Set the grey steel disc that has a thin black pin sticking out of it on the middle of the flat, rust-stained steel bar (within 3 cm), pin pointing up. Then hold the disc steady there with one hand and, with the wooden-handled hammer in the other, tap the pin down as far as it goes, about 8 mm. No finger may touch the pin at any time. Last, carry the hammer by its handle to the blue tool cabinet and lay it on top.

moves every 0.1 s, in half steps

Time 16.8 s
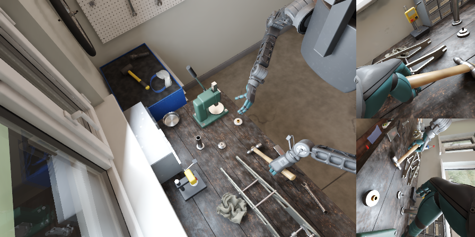C557 R536771429425564487510492401096t515488623i521606624m504606625r487607622e604718539 L569798340498600504590500544000t513453619i521450624m504450623r488443620e660715299

L507506496473516482500
L508508497473514482500t507481491i498518492
L506506497477512486500m501507497
L504504499484508490500t507480490i497520491
L501502499492504494500t508480490
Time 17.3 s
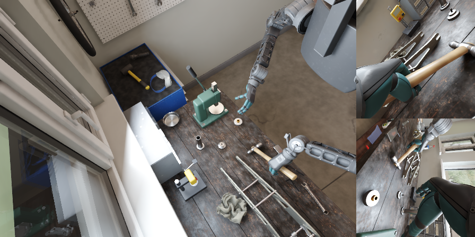C557 R536771429425564487510492401096t515488623i521606624m504606625r487607622e604718539 L571800338510598483594496534000t514454620i521450625m505450624r488443620e656719301

Lt508479490m500507496
L501500501499502499500i497520490
Lm500507496
Lt506485493i497514494m500502498r500507499
Lt499514501i500494502m500509494r501512494
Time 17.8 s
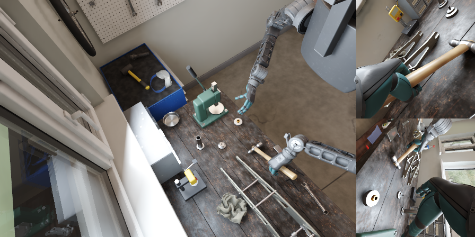C557 R536771429425564487510492401096t515488623i521606624m504606625r487607622e604718539 L571800338511597481594496533000t515454621i523451625m505450624r488444620e656719301

Lt497521503m500510493r501512494
Lt495525504m501510493r502511493
Lt495525502i499497500m501506494r502510492
Lt496523500i500498500m500503496r502510492
Lt497518499i500497500m500502496r501509492
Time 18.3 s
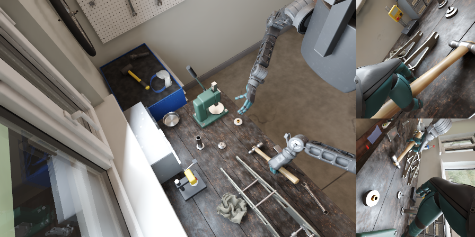C557 R536771429425564487510492401096t515488623i521606624m504606625r487607622e604718539 L571800338511597481594495533017t510486624i522445627m505462615r490463609e656719301

Lt498507499m500502496r501509491
Lt500498500m500502496r500508491
Lt500494500m500502496r500506492
Lt501495500m500501496r500502495
Lt500496500m500501496
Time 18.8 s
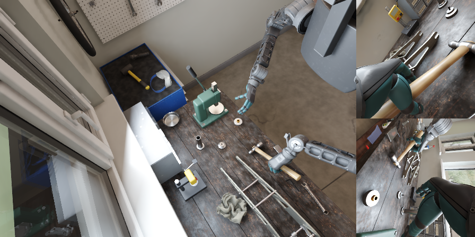C557 R536771429425564487510492401096t515488623i521606624m504606625r487607622e604718539 L571800338511597481594496533021t509489623i522441627m505465608r491472598e656719301

Lt501496500m500501496
Lt502496501i499497501m500496501r499503496
Lt502498501i499503499r499503498
Lt501500501i499505498r500502501
Lt500503500i500505498r501499504
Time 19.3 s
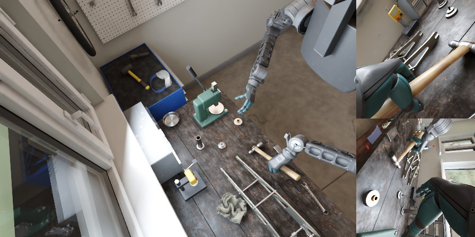C557 R536771429425564487510492401096t515488623i521606624m504606625r487607622e604718539 L571800338511597481594496533019t511486624i521445626m505461608r490473598e656719301

Lt499504500i500505498r501496506
Lt499503499i500505498r500494507
Lt499500499r500494505
Lt500498499i500503498r500496500
Lt500498500i500502498r500500497
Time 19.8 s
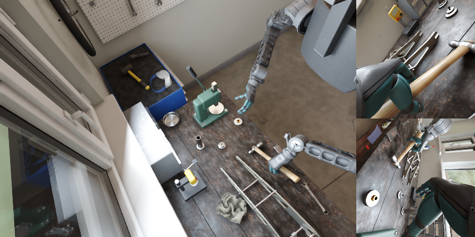C557 R536771429425564487510492401096t515488623i521606624m504606625r487607622e604718539 L571800338511597481594496533017t510488623i521451623m505461608r491466605e656719301

Li500502498m500500499r499504494
Li500503497r499508491
Li499504497r499508491
Li499504497r499507492
Li500504497r500505496
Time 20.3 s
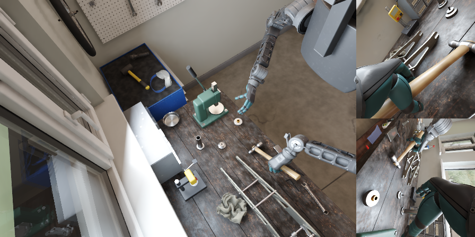C557 R536771429425564487510492401096t515488623i521606624m504606625r487607622e604718539 L571800338511597481594496533014t510488624i520456619m505461607r489475595e656719301

L501500501501498499500t500502500i500503497r502501501
L504500504503494494500t499504501r502497506
L510498507507486487500r501492509
L516496513511480480500t500499500r500492509
L520494514514476477500t500497499r499493506e486510506
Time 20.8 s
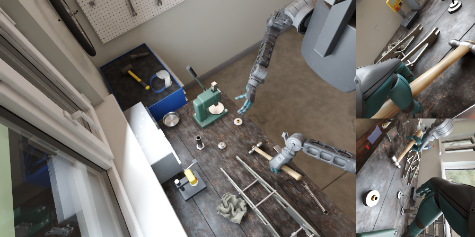C557 R536772429425564487510492401096t515488623i521606624m504606625r487607622e604718539 L574799340523597488589484542015t510490624i520459616m505461607r491467605e655721302

L520496517516474476500t501496499r499497500e484510507
L520496514514472475500m500501501r499501496
L523496514514474475500t500499500r500505494
L524496516514474475500m500501500r500508492
L523496514514474475500r501507493
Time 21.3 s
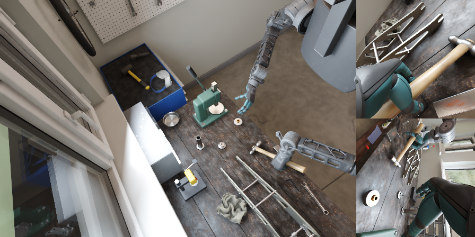C557 R536772429425564487510492401096t515488623i521606624m504606625r487607622e604718539 L581798345544589508571460558012t510487624i520459616m505462608r490470600e652723305

L517494514516474476500t500501500r501507493
L516494516518474476500t500500499r501505495
L513492516518474476500t500500499r501503499
L513492516518474476500t500499500r500498504
L511490517520474477500t500500501r499493508
